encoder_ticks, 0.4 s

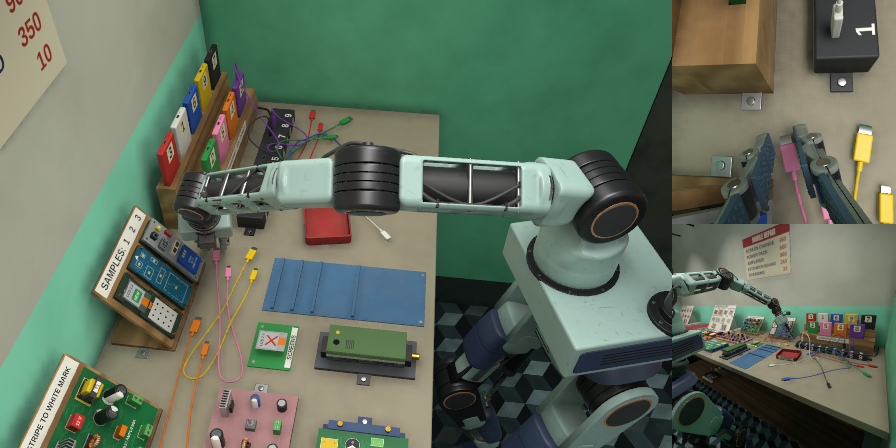R joints -2 74 -42 63 19 45 -111, 628 -332 38, -1 -46 -89, -100 4 -1, 23. Torso joints 397. Base. Camera 547 647 1044, -13 -69 -71, -98 18 0
2028,2890,1571,2766,2261,2555,784,23,397,0,0,2048

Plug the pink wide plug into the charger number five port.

2031,2902,1575,2761,2261,2547,790,23,397,0,0,2048
